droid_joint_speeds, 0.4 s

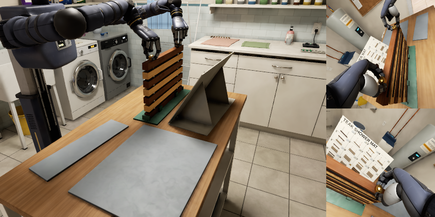R joints 100 23 -87 100 63 -98 93, 565 -59 293, 0 0 -100, 94 -33 0, 17, tips 14 30 124, 24 63 125, 6 63 125, -10 42 56, -22 41 51. L joints 90 39 -74 65 108 -77 -42, 645 211 294, 0 0 -100, -38 92 0, 17, tips 16 -31 124, 24 -63 125, 6 -64 125, -10 -43 56, -22 -42 51. Torso joints 757. Base. Camera 788 -1030 550, -16 87 -46, 99 17 -1

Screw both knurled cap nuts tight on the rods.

[0.03, -0.11, -0.04, -0.10, 0.04, -0.16, 0.27, 0.97, 0.000, 0.000, 0.000, 0.000, 0.000, 0.000, 0.000, 0.000, 0.000, 0.000, 0.000, 0.000, 0.000, 0.000, 0.000, 0.00, -0.10, 0.03, -0.22, 0.10, -0.19, -0.36, 0.98, -0.001, 0.003, 0.000, 0.000, 0.000, 0.000, 0.000, 0.000, 0.000, 0.000, 0.000, 0.000, 0.000, 0.000, 0.000, -0.001, 0.000, 0.000, 0.000]
